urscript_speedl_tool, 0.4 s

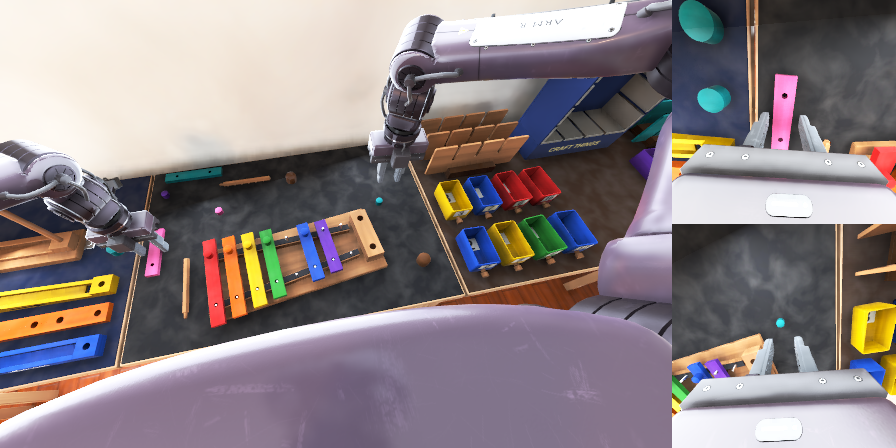R 126 490 408, 0 100 0, 100 0 9, 30. L -441 583 263, 0 100 0, 98 0 20, 43. Base. Camera 1365, 0 87 49, 100 0 0

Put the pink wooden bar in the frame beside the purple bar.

speedl(in_tool([0.000, 0.000, 0.000, 0.00, 0.00, 0.00]), a=5) # right
rq_move(186) # right
speedl(in_tool([-0.001, -0.001, 0.017, 0.02, -0.01, 0.00]), a=5) # left
rq_move(255) # left
set_base([0.000, 0.000, 0.000])
